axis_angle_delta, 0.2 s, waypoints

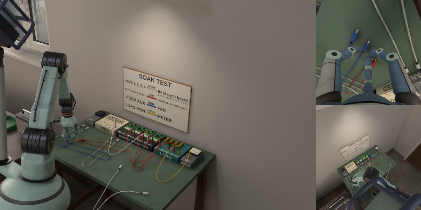R 342 247 43, 0 1 -100, 96 27 1, 23, tips 0 -32 147, 12 7 146, -11 6 146. Base. Camera -760 -1142 1131, 74 51 -45, 58 -81 3

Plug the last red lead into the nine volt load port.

position: 0.0 0.0 1.1; rotation: -0.55 0.79 0.29 0.2; gripper: 2.3; thumb: 0.0 0.0 0.0; index: 0.0 0.0 0.0; middle: 0.0 0.0 0.0
base: 0.0 0.0 0.0
